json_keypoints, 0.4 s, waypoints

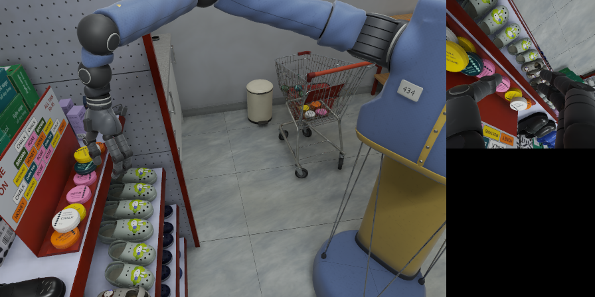R 926 -474 1201, 23 7 -97, -35 94 -1, 73, tips 0 -48 176, 15 47 178, -15 47 178. Base. Camera 1002 258 1764, -42 -64 -64, -80 60 -8
{"arm": {"points": [897.8, -483.1, 1317.1, 941.9, -517.7, 1201.3, 909.7, -430.6, 1200.3], "thumb": [0.0, -48.5, 176.5], "index": [15.2, 47.0, 178.0], "middle": [-15.2, 46.9, 178.4]}, "base": [0.0, 0.0, 0.000]}

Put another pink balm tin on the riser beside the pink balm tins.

{"arm": {"points": [758.3, -479.2, 1290.2, 797.4, -514.7, 1172.7, 764.6, -427.2, 1172.5], "thumb": [0.0, -48.0, 176.5], "index": [15.2, 47.3, 178.0], "middle": [-15.2, 46.8, 178.5]}}
